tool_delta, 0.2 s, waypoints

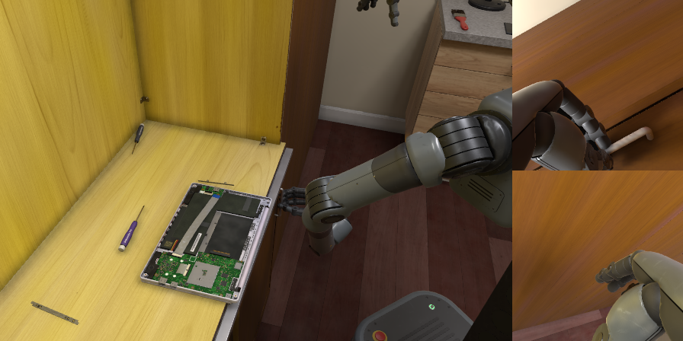R 334 422 1172, 0 100 0, -50 0 87, 96, tips 17 -13 122, 29 106 124, 6 107 125, -18 107 121. L 132 1024 1085, -93 21 30, -31 0 -95, 2, tips 16 -32 125, 24 -49 123, 6 -51 123, -13 -51 121. Camera 1582, 3 63 77, 100 -4 0

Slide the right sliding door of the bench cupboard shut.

R499502501500500500500 L497495503501500499498t502485496i500502499m500502499r500501499
